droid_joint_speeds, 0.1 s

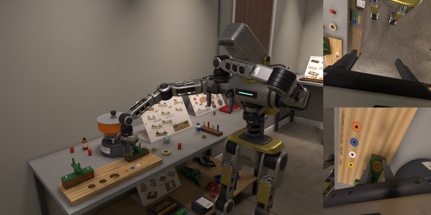R joints 81 50 -109 49 103 -67 146, 516 -470 74, 0 0 -100, 51 -86 0, 30. L joints 116 8 -80 106 -61 95 -79, 276 -37 392, 0 0 -100, 0 100 0, 110. Torso joints 478. Base. Camera 1245 637 773, -63 -71 -31, -74 67 -3

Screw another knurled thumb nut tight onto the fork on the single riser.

[-0.01, 0.00, 0.01, -0.01, 0.00, 0.00, 0.00, 0.82, 0.00, 0.00, 0.00, 0.00, 0.00, 0.00, 0.00, 0.00, 0.000, 0.000, 0.000, 0.00]
